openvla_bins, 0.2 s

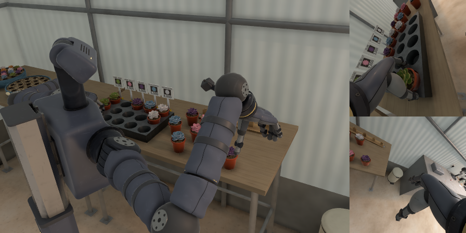R 211 69 844, 6 87 49, 80 -33 50, 96, tips 15 -12 123, 21 106 124, 4 106 125, -13 107 122, -28 104 102. L -455 -25 1752, 12 77 62, -99 4 15, 83, tips 15 3 124, 24 -95 125, 7 -96 125, -10 -39 62, -22 -40 56. Base. Camera 875, -6 -87 -49

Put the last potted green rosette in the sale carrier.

128 128 128 128 128 128 255 128 128 128 128 128 128 128 128 128 128 128 128 128 128 128 128 128 128 128 128 128 222 128 128 128 128 128 128 128 128 128 128 128 130 128 128 129 128 128 128
